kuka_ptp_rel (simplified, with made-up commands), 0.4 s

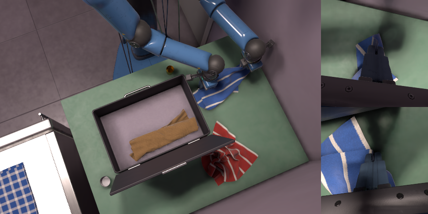R joints -52 19 61 -6 -84 -38, 370 120 19, 4 -12 -99, -100 -2 -4, 3. L joints 15 -8 103 -11 -92 -104, 373 341 72, -1 20 -98, 100 4 0, 3. Torso joints 780. Base. Camera 674 -210 1339, -21 8 -97, 37 93 0

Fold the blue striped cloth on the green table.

R: PTP_REL {A1 0.01, A2 -1.22, A3 5.77, A4 -0.19, A5 -4.34, A6 -0.46}
R: GRIP(0.0)
L: GRIP(0.0)
